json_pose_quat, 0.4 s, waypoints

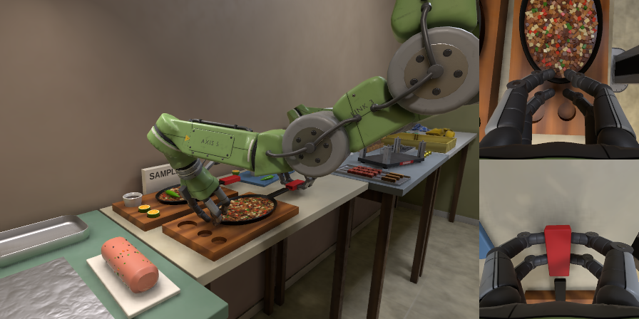R 503 -231 19, 0 0 -100, -100 -6 0, 27, tips 19 -23 130, 18 21 129, -18 21 129, -18 -22 129. L 482 178 51, 2 -50 -87, -100 -5 0, 13, tips 18 15 147, 18 -14 147, -18 -14 146, -18 14 146. Base. Camera -49 647 365, 67 -70 -23, -72 -69 1
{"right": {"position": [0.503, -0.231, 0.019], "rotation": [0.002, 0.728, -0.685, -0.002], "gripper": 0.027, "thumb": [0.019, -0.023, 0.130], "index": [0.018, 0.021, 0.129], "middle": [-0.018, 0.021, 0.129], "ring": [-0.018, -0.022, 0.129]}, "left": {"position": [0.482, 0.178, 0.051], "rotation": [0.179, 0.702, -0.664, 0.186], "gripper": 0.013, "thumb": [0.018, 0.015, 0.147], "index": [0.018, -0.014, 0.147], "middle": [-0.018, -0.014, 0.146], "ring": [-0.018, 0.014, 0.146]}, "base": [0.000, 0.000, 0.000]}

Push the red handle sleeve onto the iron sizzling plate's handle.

{"right": {"position": [0.502, -0.222, 0.019], "rotation": [0.001, 0.725, -0.689, -0.003], "gripper": 0.013, "thumb": [0.019, -0.006, 0.121], "index": [0.018, -0.004, 0.114], "middle": [-0.018, -0.004, 0.114], "ring": [-0.018, 0.005, 0.113]}, "left": {"position": [0.482, 0.172, 0.048], "rotation": [0.179, 0.703, -0.663, 0.187], "thumb": [0.018, 0.014, 0.147], "middle": [-0.018, -0.014, 0.147], "ring": [-0.018, 0.014, 0.147]}}
